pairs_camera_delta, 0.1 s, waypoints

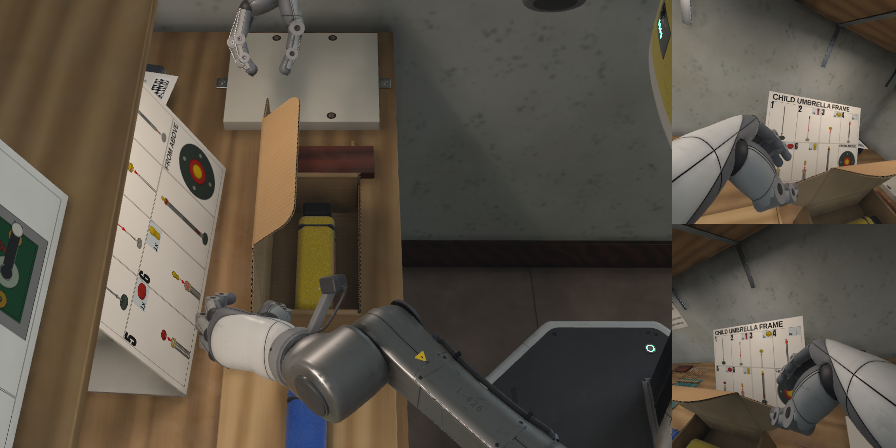R -99 -232 1546, -1 100 1, -100 -1 2, 32, tips 15 26 134, 25 75 135, 7 75 135, -11 75 131. L -104 100 1273, 1 -18 98, 100 1 -1, 32, tips 15 -26 134, 25 -75 135, 7 -75 135, -11 -76 131. Base. Camera 1993, -1 -63 -77

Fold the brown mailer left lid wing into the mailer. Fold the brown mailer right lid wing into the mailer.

R: position x=+0 y=+10 z=+0 rotation rx=+0.3 ry=-0.3 rz=-0.1 grip=-9 thumb thumb_x=+1 thumb_y=+5 thumb_z=+0 index index_x=+0 index_y=-4 index_z=+0 middle middle_x=+0 middle_y=-5 middle_z=+0 ring ring_x=+0 ring_y=-5 ring_z=+0 | L: position x=+0 y=-2 z=+11 rotation rx=-0.3 ry=+0.0 rz=-0.2 grip=-9 thumb thumb_x=+1 thumb_y=-4 thumb_z=+0 index index_x=+0 index_y=+5 index_z=+0 middle middle_x=+0 middle_y=+5 middle_z=+0 ring ring_x=+0 ring_y=+5 ring_z=+0 | base forward=+0 left=+0 turn_left=+0.0
